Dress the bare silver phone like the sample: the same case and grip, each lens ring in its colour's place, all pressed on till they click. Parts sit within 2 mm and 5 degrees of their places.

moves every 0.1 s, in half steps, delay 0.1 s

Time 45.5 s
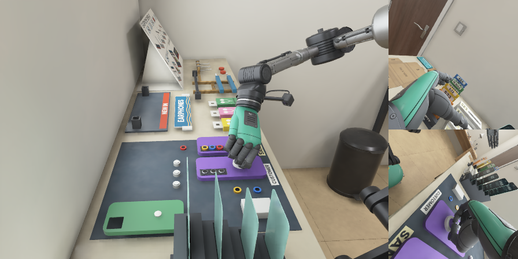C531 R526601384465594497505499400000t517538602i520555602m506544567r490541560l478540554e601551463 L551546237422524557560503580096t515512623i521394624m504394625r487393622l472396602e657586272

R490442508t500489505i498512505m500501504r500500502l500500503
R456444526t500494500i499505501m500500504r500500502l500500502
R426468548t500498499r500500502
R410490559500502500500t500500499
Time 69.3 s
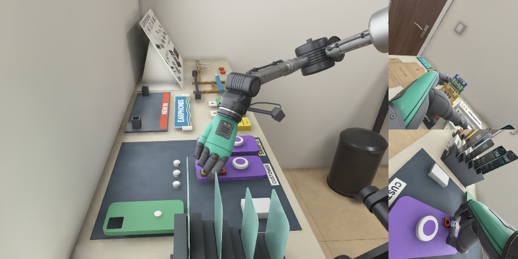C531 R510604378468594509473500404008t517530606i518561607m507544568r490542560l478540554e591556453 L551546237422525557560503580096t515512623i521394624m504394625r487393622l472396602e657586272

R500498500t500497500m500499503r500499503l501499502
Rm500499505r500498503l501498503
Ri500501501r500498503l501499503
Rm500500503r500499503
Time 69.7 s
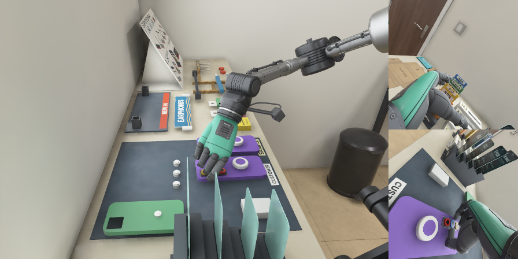C531 R510604378467594509473500404013t517527606i517567607m507543571r490541563l479539557e591556453 L551546237422525557560503580096t515512623i521394624m504394625r487393622l472396602e657585272

R500498500l500500502
R500494500m500500501r500500502
R496486500502500498500
R494480502506500498500
R492484502506500498500
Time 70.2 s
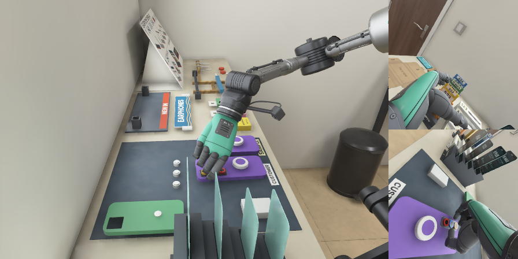C531 R509602378468594510473501404013t517527606i517567608m507543574r490540566l478539559e591556453 L551546237422525557560503580096t515512623i521394624m504394625r487393622l472396602e657585272

R492490500506500498500
hold
R500498500502500500500
hold
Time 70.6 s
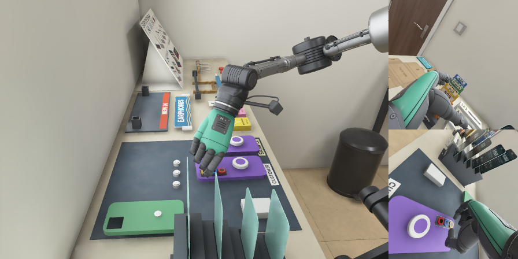C531 R508600378469594513473505404013t517527606i517567608m507543574r490540566l478539559e588555452 L551546237422525557560503580096t515512623i521394624m504394625r487393622l472396602e657585272

hold
hold
R496502508
R494502516
R492504518
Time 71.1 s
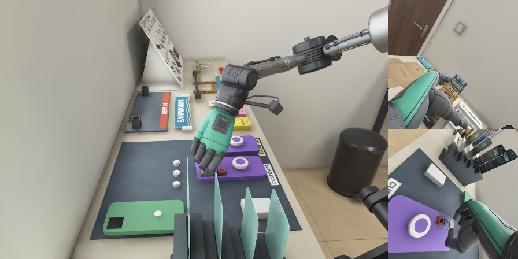C531 R508600379469594514473505404013t517527606i517567608m507543574r490540566l478539559e589555452 L551546237422525557560503580096t515512623i521394624m504394625r487393622l472396602e657585272

R492504516
R496512510
R500520504
R500522500
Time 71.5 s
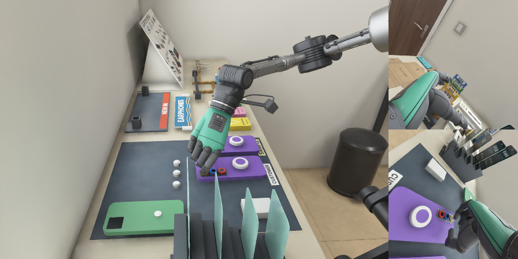C531 R506601382469594514473505404013t517527606i517567608m507543574r490540566l478539559e589555453 L551546237422525557560503580096t515512623i521394624m504394625r487393622l472396602e657585272

R502524502
R502528502
R502530504i499502503
R504530504i499503504
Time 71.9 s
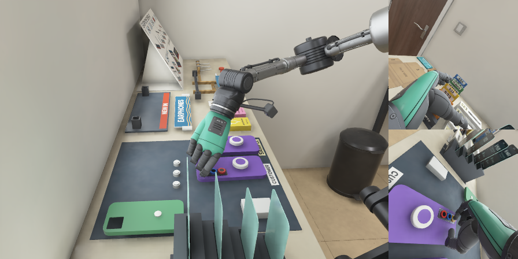C531 R506603382468594512473504404012t517527606i518565605m507543574r490540566l478539559e590556452 L551546237422524557560503580096t515512623i521394624m504394625r487393622l472396602e657585272

R504528506i499504505
R504516506i499505506
R504504506
R502494504i499505506
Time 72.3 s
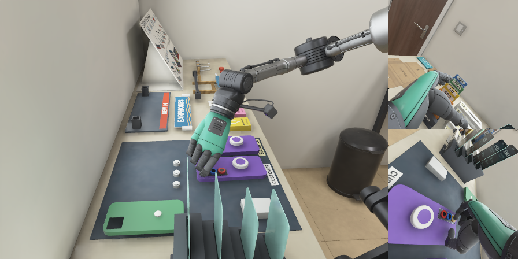C531 R506603382468594512473503404012t517527606i518565605m507543574r490540566l478539559e590556453 L551546237422524557560503580096t515512623i521394624m504394625r487393622l472396602e657585272

R504486502i499505505
R518488502
R534496502i500501500
R528508502i501497497
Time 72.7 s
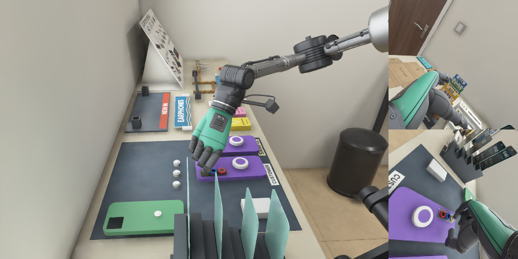C531 R508601382469594513473505404015t517527606i517570611m507543574r490540566l478539559e590555454 L551546237422525557560503580096t515512623i521394624m504394625r487393622l472396602e657586272

R512518502i501496496
R502524500
R502526500i501496498
R504528502
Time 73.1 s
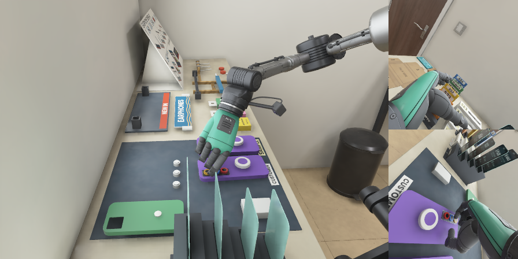C531 R511602382468594513473504404014t517527606i517569607m507543574r490540566l478539559e592555455 L551546237422524557560503580096t515512623i521394624m504394625r487393622l472396602e657585272

R506532504i500497501
hold
R510526506i500498504
R510516506
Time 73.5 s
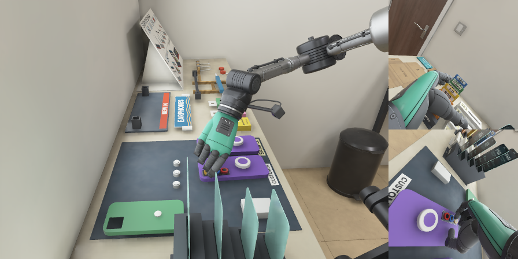C531 R510603382467594512473503404013t517527606i518567604m507543574r490540566l478539559e592555455 L551546237422524557560503580096t515512623i521394624m504394625r487393622l472396602e657585272

R510504506i500499505
R508494506i500499504
R508488506i500498503
R522490504
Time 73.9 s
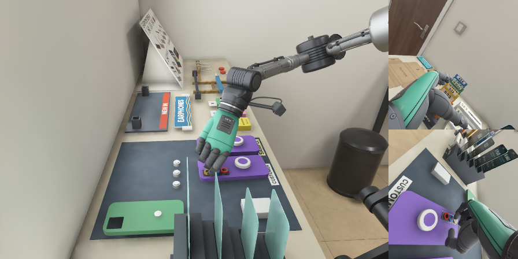C531 R511602382469594513473504404014t517527606i517568609m507543574r490540566l478539559e592555455 L551546237422525557560503580096t515512623i521394624m504394625r487393622l472396602e657586272

R534494504i500498499
R526508502i500500498
R510518500i500501498
R500522500
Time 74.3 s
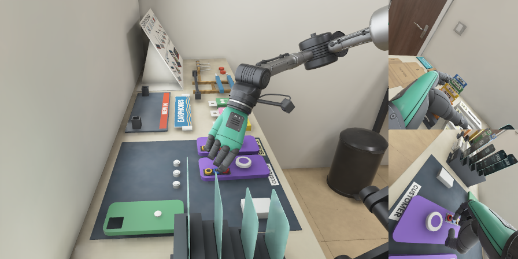C531 R516601383469594514473505404013t517527606i517565609m507543574r490540566l478539559e595554458 L551546237422524558560503580096t515512623i521394624m504394625r487393622l472396602e657586272

R502524500i500502500
R504528500
R504530502i499504503
Ri499505505
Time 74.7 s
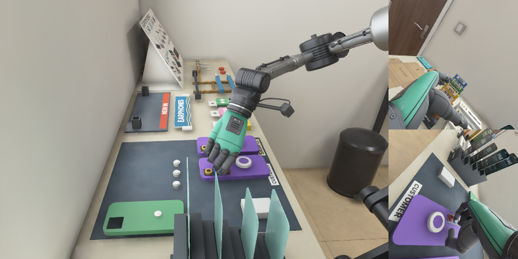C531 R516603383468594513473504404012t517527606i518564604m507543574r490540566l478539559e596554458 L551546237422524557560503580096t515512623i521394624m504394625r487393622l472396602e657585272

Ri498506506
R506516502i498507507
R506502502i498508508
R506492502i498508508
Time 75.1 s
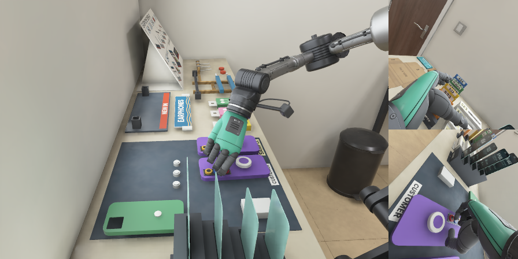C531 R516603383468594512473504404012t517527606i518564604m507543574r490540566l478539559e596555458 L551546237422524557560503580096t515512623i521394624m504394625r487393622l472396602e657585272

R502484500i498508506
R500480498
R500478498i500501500
R500476500i501496497
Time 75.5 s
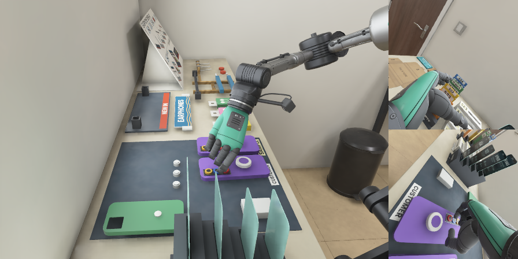C531 R517600383469594513473505404016t517527606i516572612m507543574r490540566l478539559e595553458 L551546237422525557560503580096t515512623i521394624m504394625r487393622l472396602e657586272

R500478502i501495496
R500486502i501496497
hold
hold
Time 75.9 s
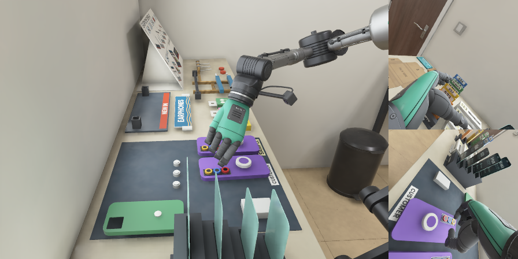C531 R517596383469594514473505404014t517527606i517568608m507543574r490540566l478539559e595552459 L551546237422524557560503580096t515512623i521394624m504394625r487393622l472396602e657585272

hold
hold
R504510500
R506518502
R508522502
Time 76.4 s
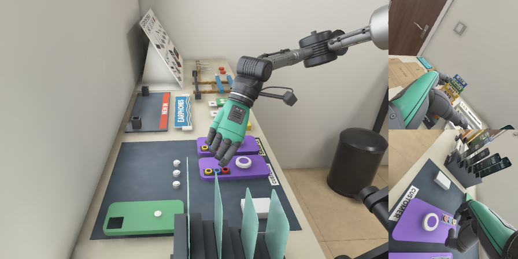C531 R517597383469594514473505404013t517527606i517567608m507543574r490540566l478539559e595552459 L551546237422525557560503580096t515512623i521394624m504394625r487393622l472396602e657585272

R508522502
R506524502
R504526502e504500502
R500526500
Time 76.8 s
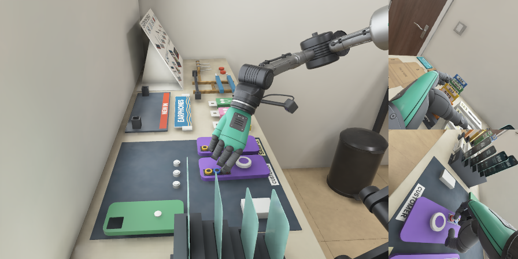C531 R518602383469594514474505404013t517527606i517567607m507543574r490540566l478539559e597553459 L551546237422525557560503580096t515512623i521394624m504394625r487393622l472396602e657585272

R500528502
R502532502
R504536504i499502504
Ri499503505
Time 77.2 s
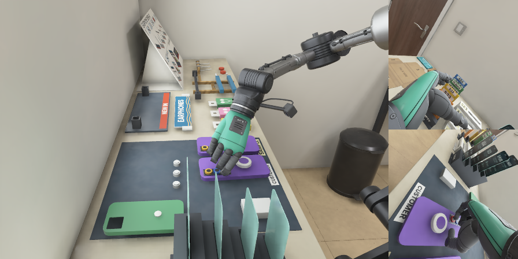C531 R518603383467594512473503404012t517527606i518564603m507543574r490540566l478539559e597553459 L552546237422524557560503580096t515512623i521394624m504394625r487393622l472396602e657585272

Ri499504507
R506520506i498505507
R506504506i498506508
R504494506i498506508
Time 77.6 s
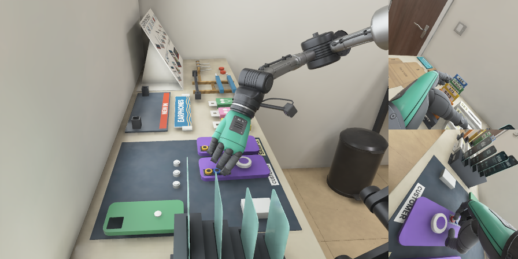C531 R518603383468594512473503404012t517527606i518565605m507543574r490540566l478539559e597554459 L551546237422524557560503580096t515512623i521394624m504394625r487393622l472396602e657585272

R500484504i499506506
R492478504i499505504 L500498500
R486476504i500502500
R484476504i501497496
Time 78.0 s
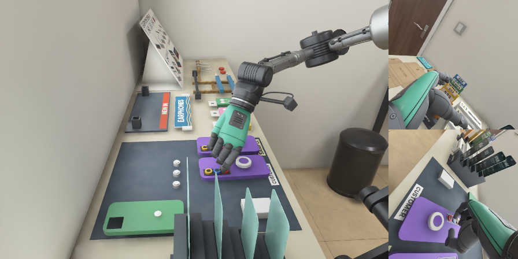C531 R517599384469594513474505404015t517527606i516571612m507543574r490540566l478539559e596552460 L551546237422525557560503580096t515512623i521394624m504394625r487393622l472396602e657585272

R486478504i501496496
R492486502
hold
hold
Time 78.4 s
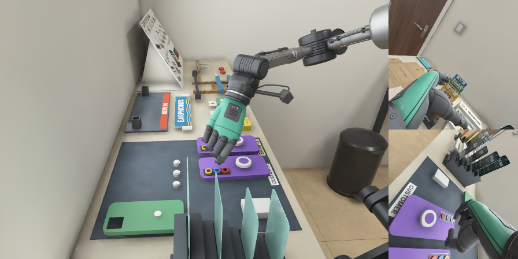C531 R515596384469594514473505404013t517527606i517567608m507543574r490540566l478539559e594551459 L551546237422525557560503580096t515512623i521394624m504394625r487393622l472396602e657585272

R500500500
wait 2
R500492500t499494500i499506499
R498480500t498489501i499511499
R496464502t497484509i498516508
R494450502t498486511i498511510
R494442502i499508509
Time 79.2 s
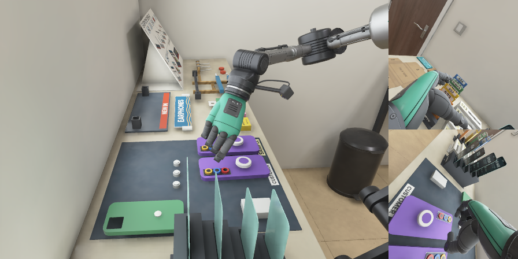C531 R515592384469594514474505404028t516517609i516577609m507543574r490540566l478539559e594550459 L551546237422525557560503580096t515512623i521394624m504394625r487393622l472396602e657585272

R494442502t499496504
R494442502t499499501i500502501
R494446500t501500500
R496460500t501500500
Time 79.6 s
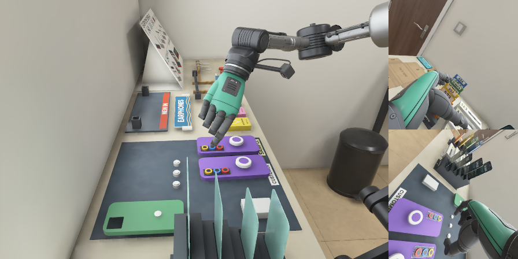C531 R513579385469594514473505404041t514508618i515585618m507543574r490540566l478539559e591547459 L551546237422524557560503580096t515512623i521394624m504394625r487393622l472396602e657585272

R498474500
R498486500
hold
hold
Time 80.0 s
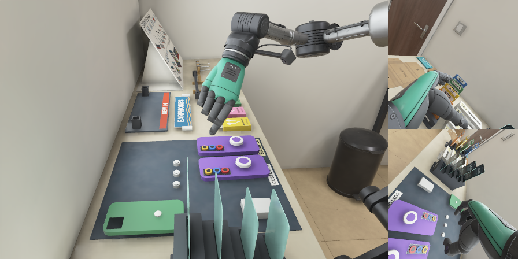C531 R513573385469594514473505404041t515508618i515586618m507543574r490540566l478539559e589545459 L551546237422524557560503580096t515512623i521394624m504394625r487393622l472396602e657585272

hold
hold
hold
hold
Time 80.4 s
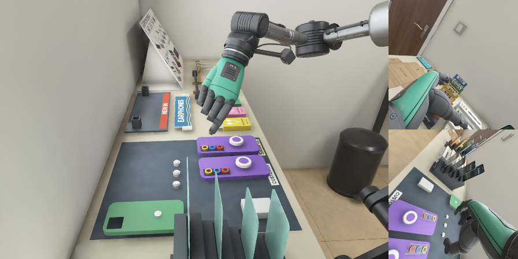C531 R512573385469594514473505404041t515508618i515586618m507543574r490540566l478539559e589545458 L551546237422525557560503580096t515512623i521394624m504394625r487393622l472396602e657585272

hold
hold
hold
hold
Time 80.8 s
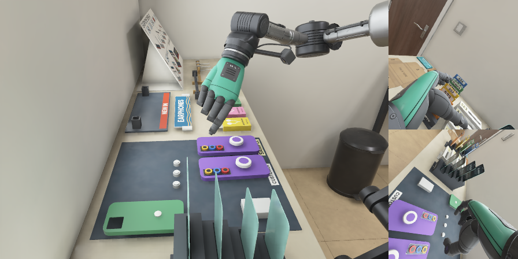C531 R512573385469594514473505404041t515508618i515586618m507543574r490540566l478539559e589545458 L551546237422525557560503580096t515512623i521394624m504394625r487393622l472396602e657585272

done
